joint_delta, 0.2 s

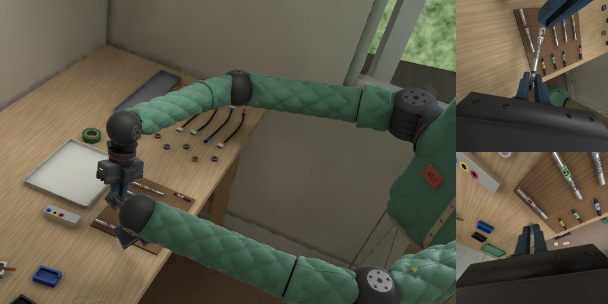R joints 75 47 -68 78 89 -84 107, 947 -351 885, 12 29 -95, -97 -17 -17, 9. L joints 85 1 -86 50 112 -79 150, 930 -237 878, -23 -46 -86, -93 -16 34, 12. Torso joints 567. Camera 1312 568 1852, -47 -65 -60, -87 46 19

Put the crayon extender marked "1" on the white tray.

R500501500500499500500491 L500500500499500499499518
